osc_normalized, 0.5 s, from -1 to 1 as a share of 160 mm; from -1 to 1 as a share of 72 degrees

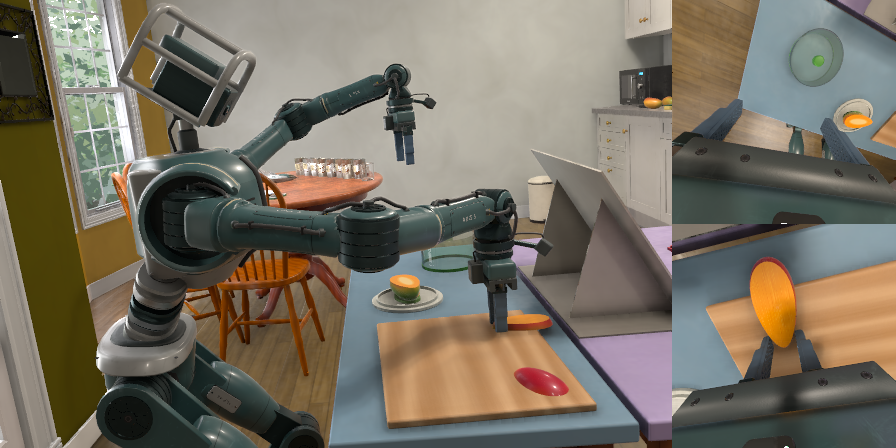R 551 -214 787, 0 0 -100, -11 -99 0, 32. L 522 343 1039, 0 0 -100, 0 -100 0, 110. Base. Camera 207 -1222 1199, 7 98 -19, 99 -10 -11

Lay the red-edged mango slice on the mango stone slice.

[0.056, -0.008, -0.002, 0.001, 0.002, 0.000, 0.34, 0.000, 0.000, 0.000, 0.000, 0.000, 0.000, -1.00, 0.000, 0.000, 0.000]
